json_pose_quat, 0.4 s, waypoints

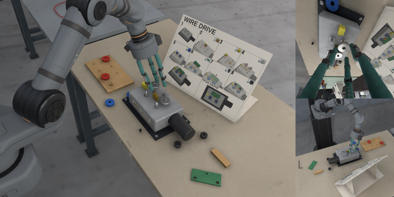R 666 111 122, 20 -32 -93, 49 85 -18, 47. Base. Camera 161 -584 877, 39 60 -70, 84 -54 2
{"arm": {"position": [0.666, 0.111, 0.122], "rotation": [0.137, 0.241, 0.952, -0.131], "gripper": 0.047}, "base": [0.000, 0.000, 0.000]}

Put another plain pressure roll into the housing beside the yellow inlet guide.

{"arm": {"position": [0.666, 0.111, 0.109], "rotation": [0.134, 0.243, 0.952, -0.131], "gripper": 0.037}, "base": [0.000, -0.001, 0.000]}
